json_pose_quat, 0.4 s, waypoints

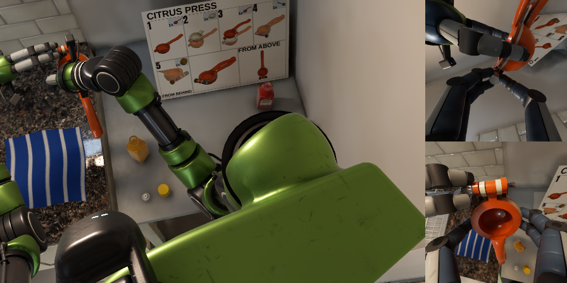R 609 -119 384, 61 -6 -79, -26 -96 -13, 70, tips 0 -44 145, 12 44 146, -12 42 146. L 652 -102 427, -23 -97 -6, 44 -5 -90, 6, tips 0 12 145, 12 -12 145, -12 -9 146. Base. Camera 8 -57 1347, 26 -20 -94, -61 -79 0
{"right": {"position": [0.609, -0.119, 0.384], "rotation": [0.018, -0.935, 0.147, -0.323], "gripper": 0.070, "thumb": [0.000, -0.044, 0.145], "index": [0.012, 0.044, 0.146], "middle": [-0.012, 0.042, 0.146]}, "left": {"position": [0.652, -0.102, 0.427], "rotation": [0.077, 0.244, 0.685, -0.683], "gripper": 0.006, "thumb": [0.000, 0.012, 0.145], "index": [0.012, -0.012, 0.145], "middle": [-0.012, -0.009, 0.146]}, "base": [0.000, 0.000, 0.000]}

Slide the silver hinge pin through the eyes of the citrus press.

{"right": {"position": [0.625, -0.134, 0.431], "rotation": [0.026, -0.859, 0.190, -0.476], "gripper": 0.055, "thumb": [0.000, -0.019, 0.141], "index": [0.012, 0.022, 0.143], "middle": [-0.012, 0.021, 0.142]}, "left": {"position": [0.654, -0.120, 0.486], "rotation": [0.155, 0.388, 0.649, -0.636], "gripper": 0.000, "thumb": [0.000, 0.001, 0.140], "index": [0.012, 0.000, 0.141], "middle": [-0.012, 0.001, 0.142]}, "base": [-0.001, 0.000, 0.000]}
